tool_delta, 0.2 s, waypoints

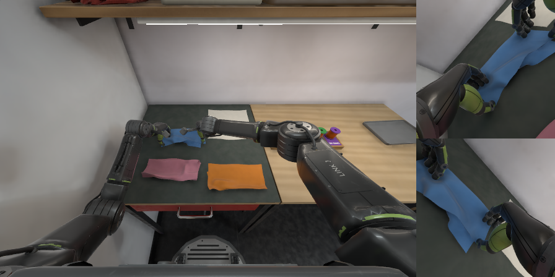R -36 577 516, -1 100 6, -24 -6 97, 43, tips 15 18 124, 21 76 125, 4 76 125, -12 75 121, -28 77 110. L -223 577 499, 1 100 6, -25 6 -97, 44, tips 15 -17 124, 21 -76 125, 4 -77 125, -13 -76 122, -28 -78 109. Base. Head 0 49. Camera 1414, 0 75 66, 100 0 0

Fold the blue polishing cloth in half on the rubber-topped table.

R500500503501500500498t501503500i500499500m500499500r500497500l500497500 L500501504500500500485t501487498i500507499m500504500r500505500l500504500 B500500500
